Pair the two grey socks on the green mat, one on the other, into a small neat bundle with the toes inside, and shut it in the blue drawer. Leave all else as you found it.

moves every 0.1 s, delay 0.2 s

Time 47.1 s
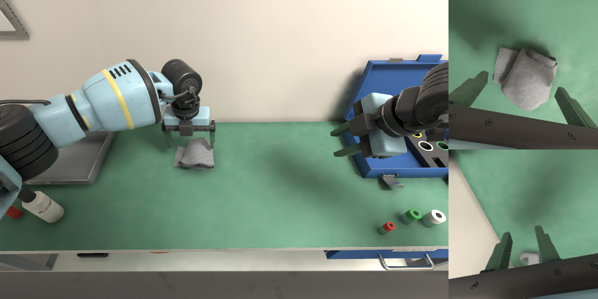C551 R563595329475589537501539408038e636539260 L476622351500600500600500500110e418563300 E500550

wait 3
L504513501500500504500
L507525502500499507500
L506529500500500505500
L501525500500500502500
L495516500
L492505500
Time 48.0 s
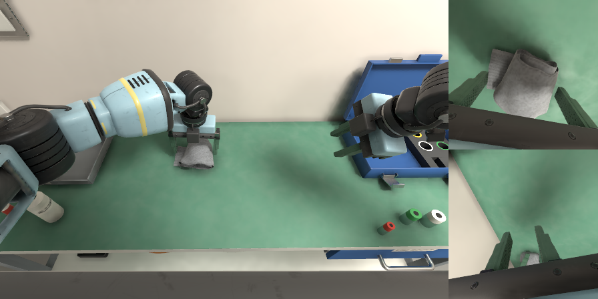C551 R563595329475589537501539408038e635539260 L477631351493600500600507500110e424567300 E500550

L490500500
L490501500500500499500
L493505500500500496500
L498508500500500493481
L500507500500500495500
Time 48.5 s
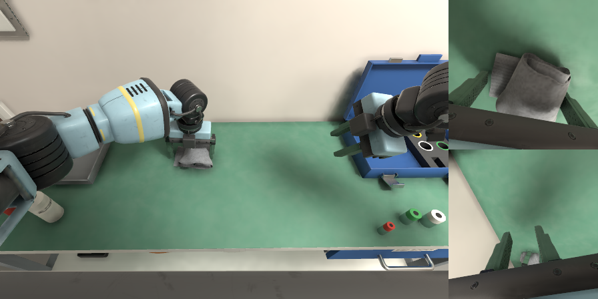C551 R563595329475589537501539408038e636539260 L473635351494600500600506501110e420568299 E500550

L500504500500500499471
L500503500
L501503500500500501490
L502503500499500501490
L502503500499500501490
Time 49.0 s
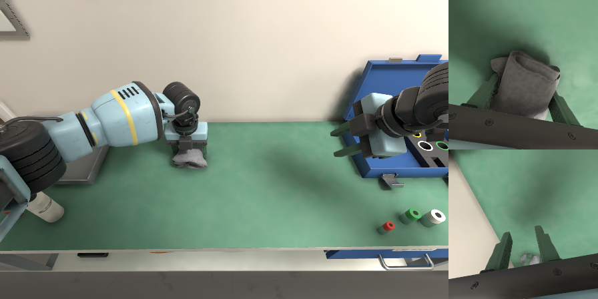C551 R563595329475589537501539408038e636539260 L474636351501600500600499500067e419569298 E500550

L502503500500500500490
L502503500500500500490
L501503500500500501490
L502503500500500501490
L501503500500499500490
